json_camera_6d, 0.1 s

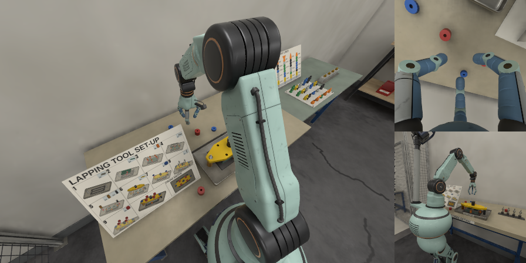R -44 -73 751, 1 64 77, -90 34 -27, 50, tips 0 -33 147, 28 16 146, -29 16 146. Base. Camera 694, 0 -64 -77
{"arm": {"position": [-0.044, -0.073, 0.751], "rotation": [0.434, 0.691, -0.578, -0.901, 0.337, -0.273], "gripper": 0.050, "thumb": [0.000, -0.033, 0.147], "index": [0.028, 0.016, 0.146], "middle": [-0.029, 0.016, 0.146]}, "base": [0.000, 0.000, 0.000]}

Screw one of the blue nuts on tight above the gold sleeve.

{"arm": {"position": [-0.089, -0.091, 0.769], "rotation": [0.510, 0.664, -0.547, -0.860, 0.393, -0.326], "gripper": 0.050, "thumb": [0.000, -0.033, 0.147], "index": [0.029, 0.016, 0.146], "middle": [-0.029, 0.017, 0.146]}, "base": [0.000, 0.000, 0.000]}
